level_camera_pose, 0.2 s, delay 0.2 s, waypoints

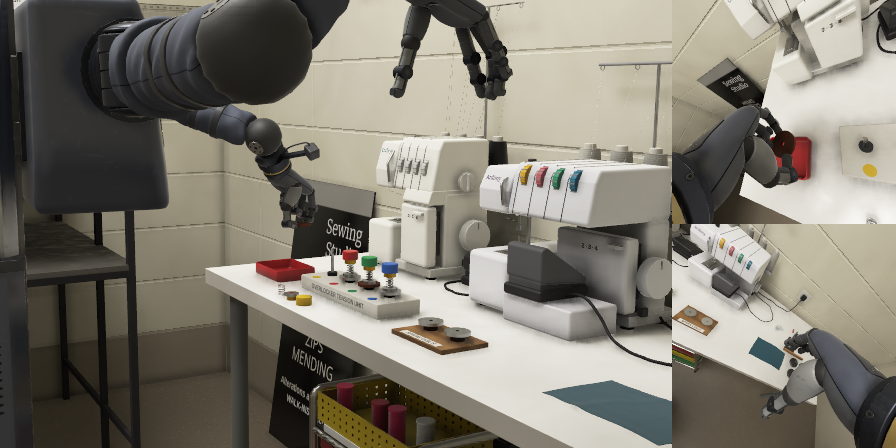R 124 -4 1038, 0 100 0, 91 0 42, 96, tips 15 -12 123, 21 106 124, 4 106 125, -13 107 122, -28 104 102. L -74 284 1815, 1 100 0, -51 0 -86, 20, tips 17 -23 106, 17 -71 108, 6 -45 63, -10 -43 55, -22 -42 51. Base. Camera 1134, 0 15 99, 100 -1 0
R531499509500600500591500542096t500500500i500500500m500500500r500500500l500500500 L481571704501600500449500414020t500500500i500500500m500500500r500500500l500500500 B500500500

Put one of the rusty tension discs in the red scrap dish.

R531499510 L476572711500600500477500403006t500493498i502509497r500501500
